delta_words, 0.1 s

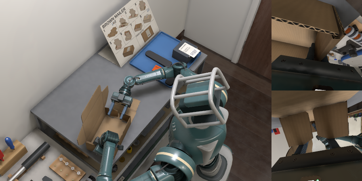R -84 1588 1010, -35 25 -90, 93 1 -36, 59. L -178 1633 830, -40 90 18, -38 1 -93, 14. Base. Camera 1666, 1 80 60, 100 -2 0

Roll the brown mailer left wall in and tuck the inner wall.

R down 7 near 1 tipaway 0 open 1 L left 1 down 1 tipaway 0 close 7 B500500500
